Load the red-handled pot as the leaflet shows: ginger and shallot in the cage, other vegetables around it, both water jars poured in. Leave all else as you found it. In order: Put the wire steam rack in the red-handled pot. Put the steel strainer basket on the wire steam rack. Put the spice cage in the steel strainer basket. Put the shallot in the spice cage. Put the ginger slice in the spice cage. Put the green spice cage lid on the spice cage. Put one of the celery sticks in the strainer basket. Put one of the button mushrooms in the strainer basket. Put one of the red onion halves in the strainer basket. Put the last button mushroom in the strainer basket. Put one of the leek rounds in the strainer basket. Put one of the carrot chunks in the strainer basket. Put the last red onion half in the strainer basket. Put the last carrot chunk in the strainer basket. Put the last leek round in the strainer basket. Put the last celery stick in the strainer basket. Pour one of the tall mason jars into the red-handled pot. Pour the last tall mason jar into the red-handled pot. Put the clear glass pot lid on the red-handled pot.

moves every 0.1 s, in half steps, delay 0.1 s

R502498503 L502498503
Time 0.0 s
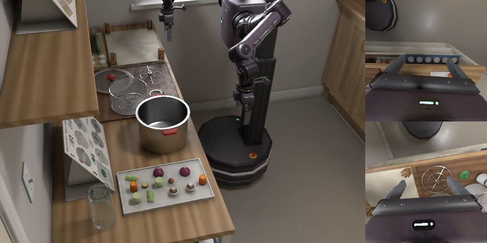C540 R483761741500600500517500402110e532664803 L566767581500600500517500402110e603684648

R502494503 L502494503
R501484502e496486495 L502482503e495486496
R501468502e496470495 L502466503e496470495
R502456503e499460496 L502454503e495460496
R502448503e502458496 L502448503e492458499
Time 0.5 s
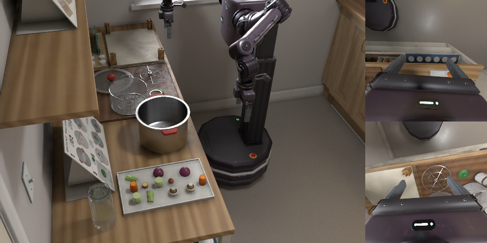C540 R483754741500600500517500402110e533658803 L567761581500600500517500402110e603678648

R502448503e502460496 L501448502e492458499
R502456503e499462496 L501456502e493462498
R502462503e496464495 L502462503e495464496
R501464502e496464495 L502462503e496464495
R501460502e496462495 L502460503e495462496
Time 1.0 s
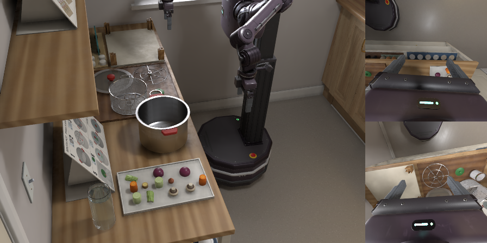C540 R483742741500600500517500402110e533647804 L566749581500600500517500402110e602666648

R502458503e498460494 L502456503e495460496
R502458503e496460495 L502456503e495462496
R502462503e496462495 L502462503e496464495
R502472503e492466493 L502472503e500468493
hold
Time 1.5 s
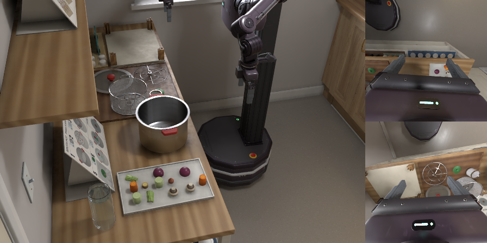C540 R483732741500600500517500402110e533636803 L567739581500600500517500402110e603656648

hold
hold
hold
hold
hold
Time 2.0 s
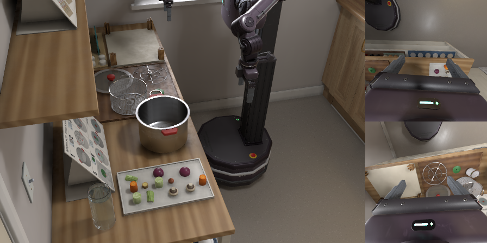C540 R483732741500600500517500402110e532636803 L566739581500600500517500402110e603655648

B501502501
B502507502
B503513503
B504518504
B505523506
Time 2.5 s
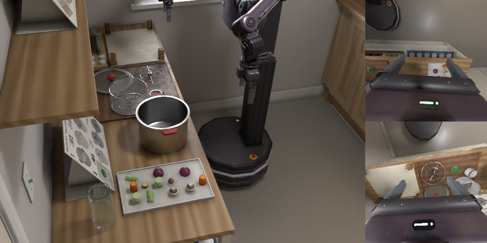C540 R483732736500600500518500402110e532636797 L568739576500600500518500402110e603655642

B506528507
B507533509
B508537510
B508540510
B509544511
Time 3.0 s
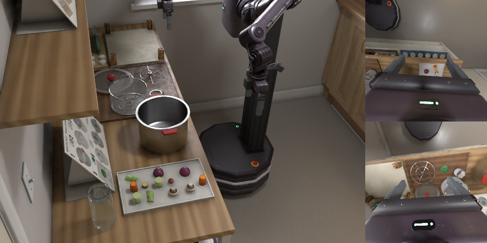C540 R484732713500600500522500402110e530636776 L574739556500600500521500402110e607655624

B510547512
B511549513
B511551513
B511553514
B511554514
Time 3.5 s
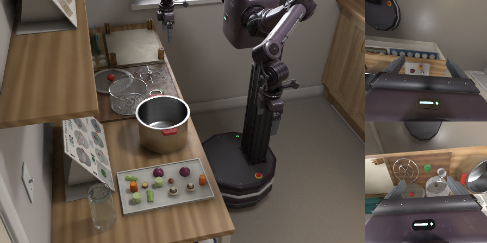C540 R485732679500600500526500404110e529636745 L583739527500600500526500404110e613655597

B511555514
B511554514
B511553514
B512552514
B511551513
